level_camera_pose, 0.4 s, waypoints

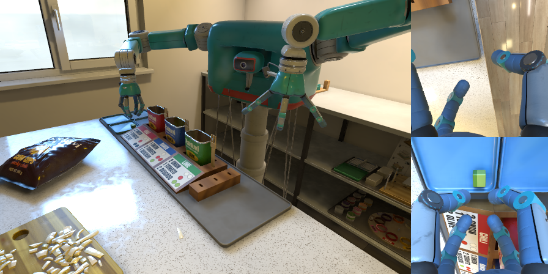R -292 370 1011, 5 100 -8, 98 -6 -16, 31, tips 0 -22 123, 22 0 123, 0 22 123, -22 0 123. L 195 240 613, -4 100 1, 33 0 94, 40, tips 0 26 123, 95 0 110, 0 -26 123, -96 0 109. Base. Camera 449, 1 42 91, 100 -2 0
R427592503505600492598494484031t500500500i500500500m500500500r500500500 L549560403496600501533500594040t500500500i500500500m500500500r500500500 B500500500

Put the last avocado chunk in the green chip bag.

R425606505509599486599490493031t500501500i501500500m500499500 Li502500498r500500501
